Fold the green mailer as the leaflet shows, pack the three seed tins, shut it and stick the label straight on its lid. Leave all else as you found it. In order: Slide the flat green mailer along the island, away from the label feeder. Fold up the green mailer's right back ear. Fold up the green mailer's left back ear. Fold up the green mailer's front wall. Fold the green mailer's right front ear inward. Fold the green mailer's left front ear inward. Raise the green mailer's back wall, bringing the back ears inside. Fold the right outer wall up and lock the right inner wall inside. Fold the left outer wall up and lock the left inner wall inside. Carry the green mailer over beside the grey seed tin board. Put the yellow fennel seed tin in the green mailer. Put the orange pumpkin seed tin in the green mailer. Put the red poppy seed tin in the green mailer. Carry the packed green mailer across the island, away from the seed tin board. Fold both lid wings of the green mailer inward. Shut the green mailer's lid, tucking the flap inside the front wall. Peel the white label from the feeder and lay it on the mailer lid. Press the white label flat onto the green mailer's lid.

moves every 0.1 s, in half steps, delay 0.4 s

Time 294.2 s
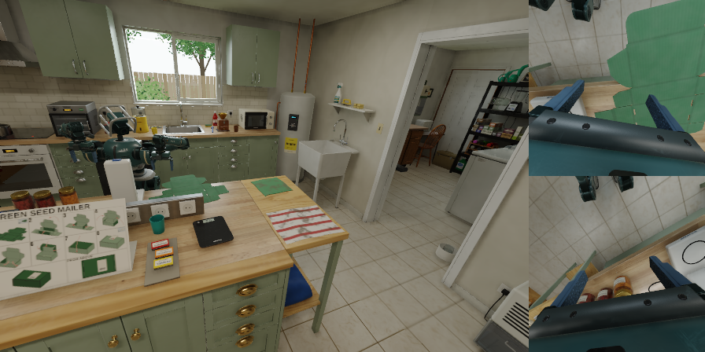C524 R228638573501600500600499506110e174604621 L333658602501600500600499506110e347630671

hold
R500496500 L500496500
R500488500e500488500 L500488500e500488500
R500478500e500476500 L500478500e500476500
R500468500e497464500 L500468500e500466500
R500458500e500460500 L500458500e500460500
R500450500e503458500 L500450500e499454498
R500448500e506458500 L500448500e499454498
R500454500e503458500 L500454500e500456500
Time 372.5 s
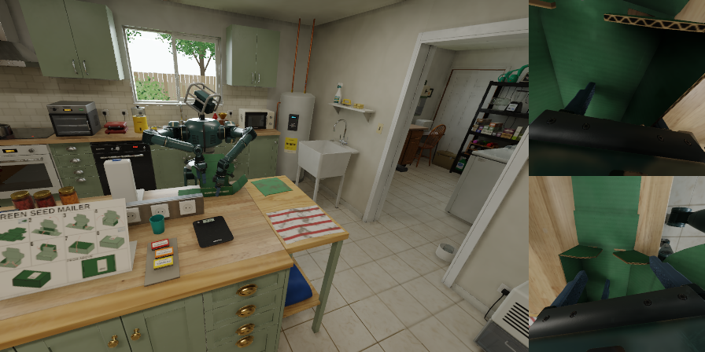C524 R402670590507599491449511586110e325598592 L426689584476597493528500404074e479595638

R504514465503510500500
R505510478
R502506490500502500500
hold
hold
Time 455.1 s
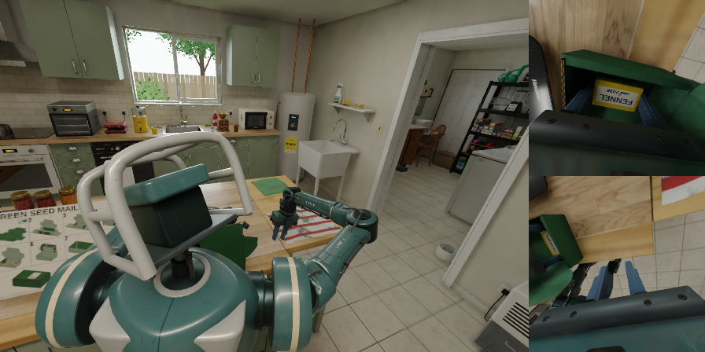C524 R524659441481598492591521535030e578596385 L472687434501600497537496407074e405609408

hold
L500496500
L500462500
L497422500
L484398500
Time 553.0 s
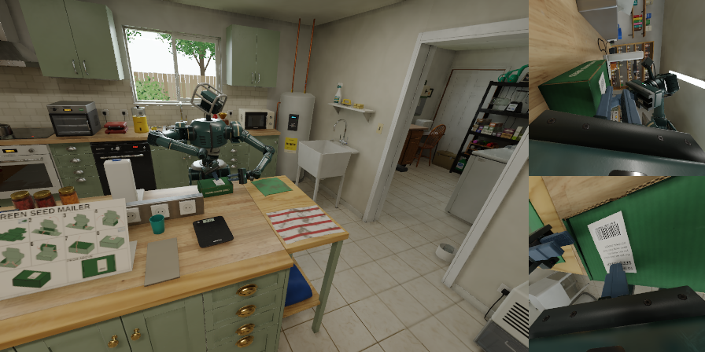C524 R427670602540590517417543465000e334598588 L445663595411500455485406529016e518643689

R498506501
hold
R498506501501500502500 L499500498504500499500
L494502492519498492500
L487502488534496484500
L483504486543496479500
L483506486544496478500
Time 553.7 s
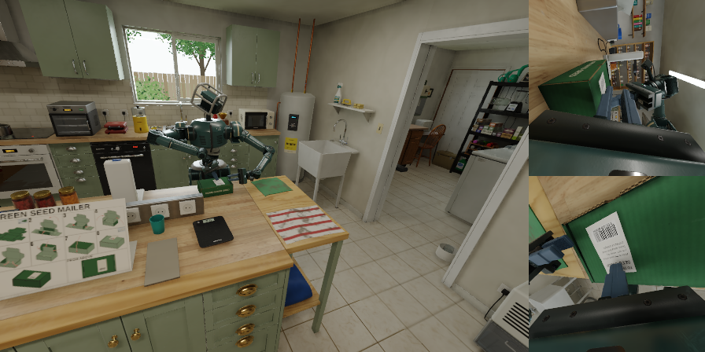C524 R427671602540590514415543468000e334597588 L445663595411501455485405528016e518642688

L485512489543496479500
L489518493541494481500
L493518495530496485500
L496514495516498491500
hold
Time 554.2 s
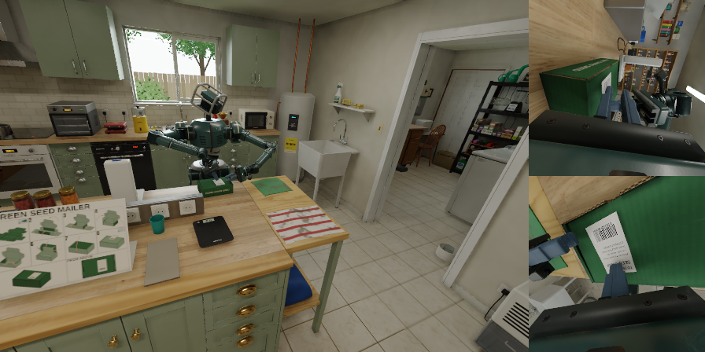C524 R427671602540590515415543468000e334597588 L441665592415532458468406493016e521626679

hold
hold
L497504500
L493506498
L490504495
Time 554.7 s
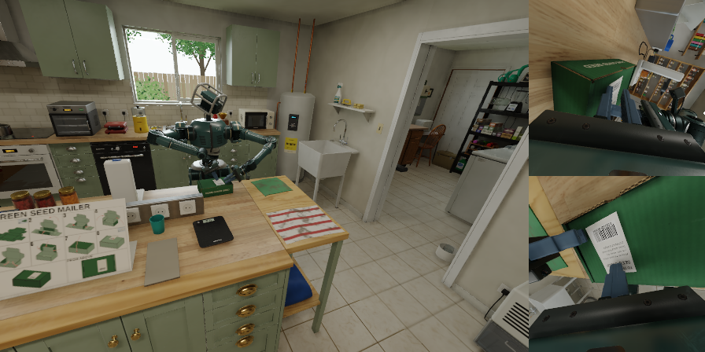C524 R427671602540590515415543468000e334597588 L440668591418544462462410478016e520619674

L490502495
L492502496
hold
hold
hold
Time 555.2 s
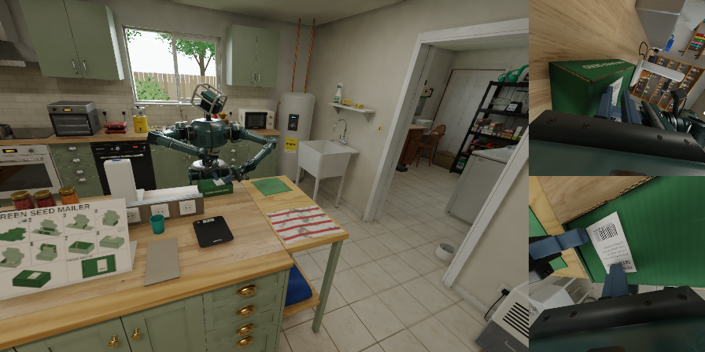C524 R427671602540590514415543468000e334597588 L439668591418544462462410479016e519619673

R504498499501490502500 L508488504494502500500
R510490494501482502500 L522474508489502499540
R517490477500486500500 L532466510487500498540
R518498469 L533462511486500499540
R510510478 L533462511485500497540
R504518492 L533464511485500497540
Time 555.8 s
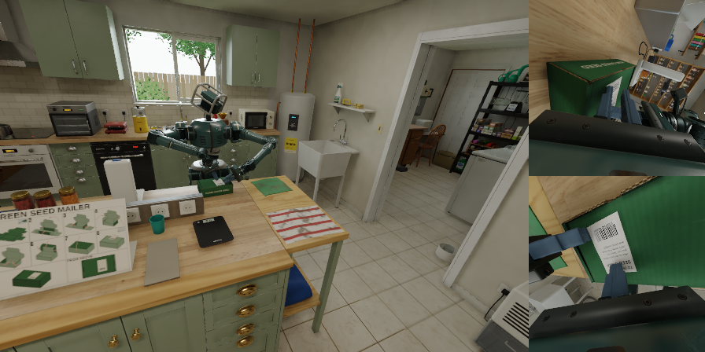C524 R428670601538591517417542463000e335598588 L440666591418543461461410482017e521619675

R502514499 L533462511486502499540
R500508500 L533464511487502498540
R502500499 L532468510487502498540
R503492495 L531468508485500497538
R510490478 L526472509486500499500
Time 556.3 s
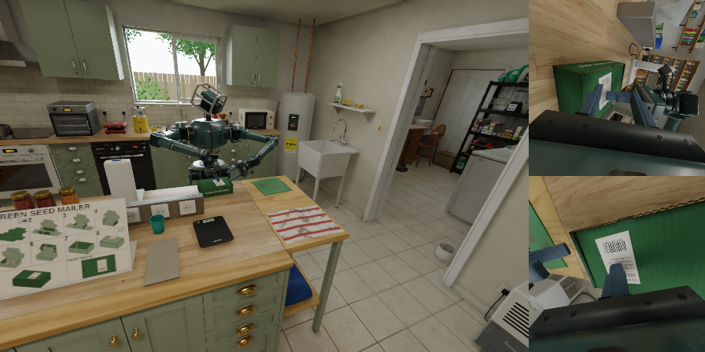C524 R431671597538591518418542461000e338600588 L448657594419539456459409494058e524616685

R515496469 L522474508486500499500
R512510477 L518480506487502498500
R504518492 L514484504487502498500
R499514498 L507490502492500499500
R500508500
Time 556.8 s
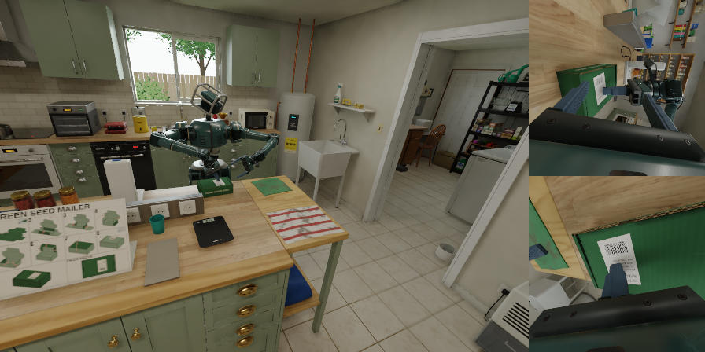C524 R432669594538591518418542461000e339601587 L456648597420535452457410506103e526616694

R499500498 L502502499
R502490493
R509490479
R515498471
R510510478
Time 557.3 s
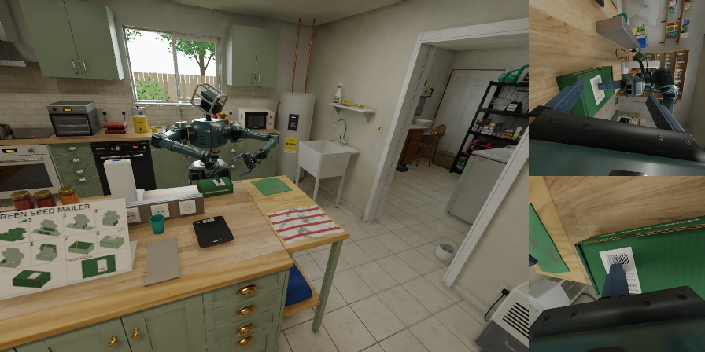C524 R433671592538591518418542461000e340602587 L459645598420532449456411513110e527616696

R505518490
R502514499
hold
hold
hold
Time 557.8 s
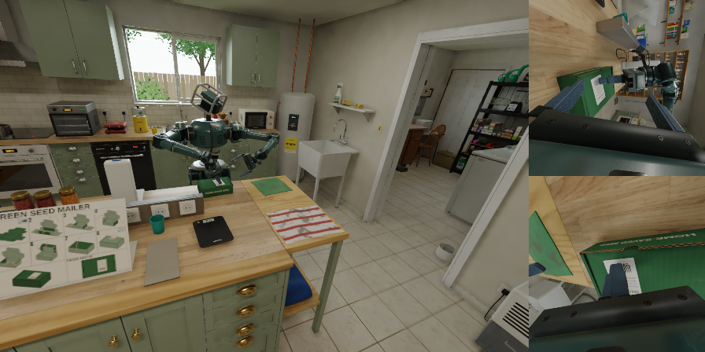C524 R435671587538591518418542461000e342603587 L459645597420532449456411513110e527616696

hold
R497474500
R487442500500500500540
R465428498499500498540e457458508
R439438499500500500540
R422448498500500500540
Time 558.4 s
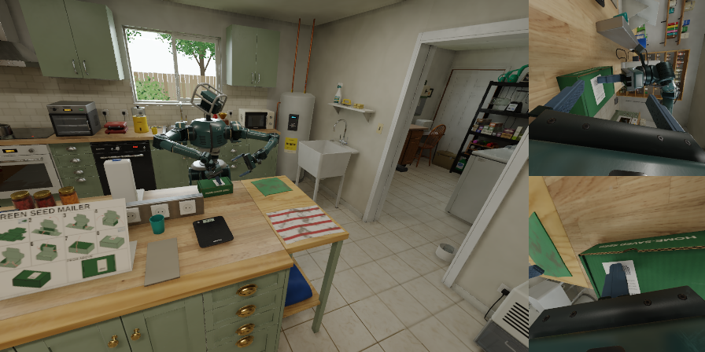C524 R435670587538591518418542461000e342603587 L459645597420532449456411513110e527616696

R416458497500500500540
R418464499501500502540
R418466499501498502540
R422468498500498500540
R428472498500500500540
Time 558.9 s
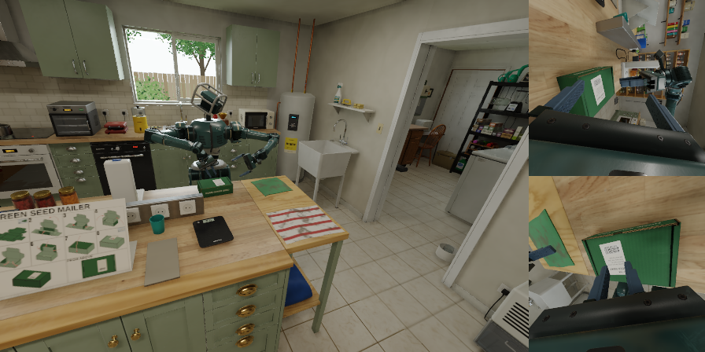C524 R417653586538591518418542461041e324595591 L459645597420532449456411513110e527616696

R435474497501500502540
R443478498501500502538
R453482500
R463486500
R480494498
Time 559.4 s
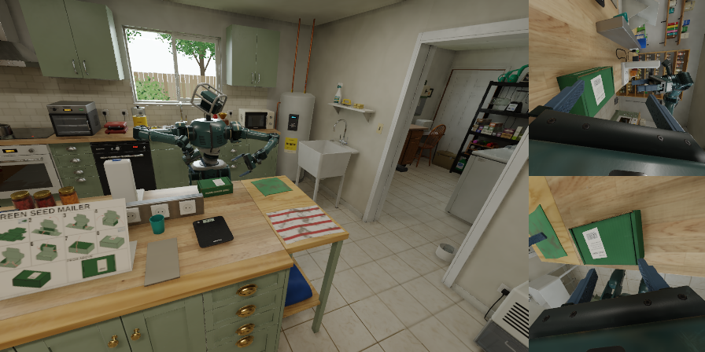C524 R397645586538591518418542461086e306594598 L459645597420532449456411513110e527616696

R494498500
hold
hold
hold
hold
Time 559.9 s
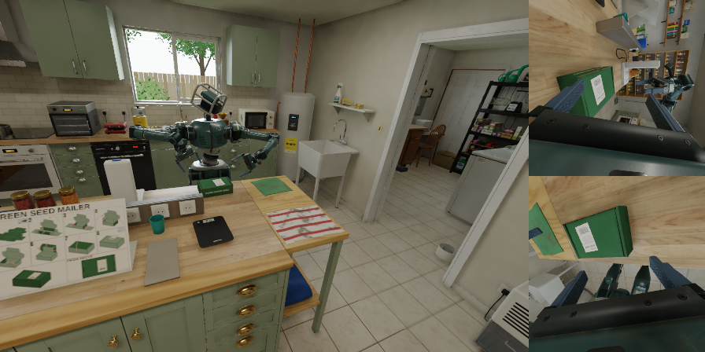C524 R390642586538591518418542461110e299595602 L459645597420532449456411513110e527616696

hold
hold
hold
hold
hold
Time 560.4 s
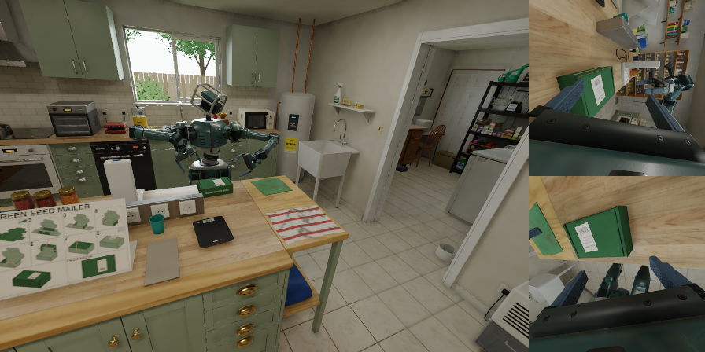C524 R390642586538591518418542461110e299595602 L459645597420532449456411513110e527616696

hold
hold
hold
hold
hold
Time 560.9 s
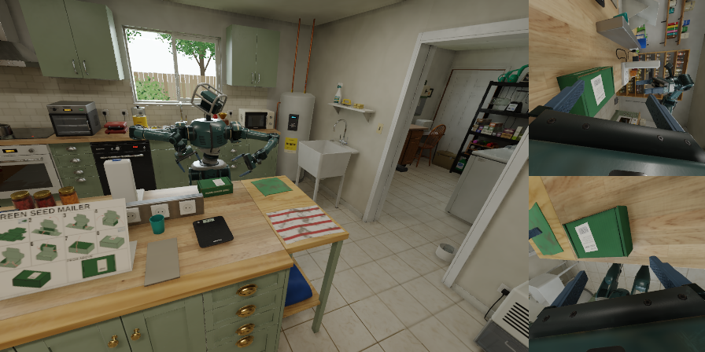C524 R390642586538591518418542461110e299595602 L459645597420532449456411513110e527616696

done
